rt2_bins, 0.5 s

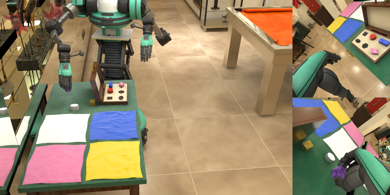R 661 -112 921, 4 -10 -99, 91 40 0, 30, tips 15 25 124, 21 70 126, 4 70 125, -12 65 122, -27 67 110. L 363 299 1007, 0 0 -100, -100 0 0, 96, tips 15 12 123, 21 -106 124, 4 -106 125, -13 -107 122, -28 -104 102. Base. Camera 2133 555 1806, -84 -11 -53, -13 99 0

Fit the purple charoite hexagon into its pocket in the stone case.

0 123 156 195 130 124 132 215 128 128 128 128 128 128 128 128 128 128 128 128 128 128 128 128 128 128 128 128 128 0 128 128 128 128 128 128 128 128 128 128 128 128 128 128 128 128 128 128
